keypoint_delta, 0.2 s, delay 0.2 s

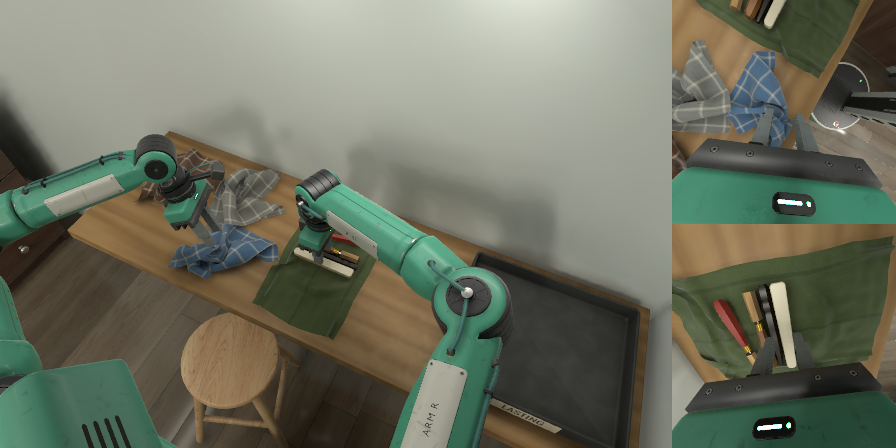R -28 872 568, 1 100 1, -43 1 -90, 29. L -263 806 572, 32 94 -15, -13 -11 -99, 31. Base. Camera 927, 0 80 60, 100 0 0

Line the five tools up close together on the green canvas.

R498515496499500500499499500 L500500500 B500500500
